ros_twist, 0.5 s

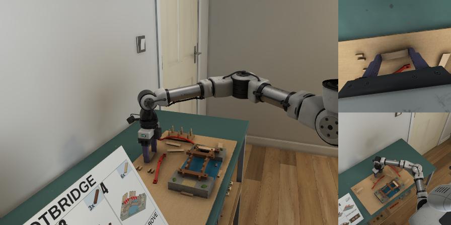R 841 -24 24, 0 0 -100, 11 -99 0, 72. Base. Camera 416 765 529, 37 -86 -35, -92 -39 -3

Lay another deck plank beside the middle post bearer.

twist: {linear: {x: -0.004, y: 0.000, z: 0.023}, angular: {x: 0.00, y: 0.00, z: 0.03}}
gripper: {position: 0.061}
cmd_vel: {linear: {x: 0.000, y: 0.000}, angular: {z: 0.000}}
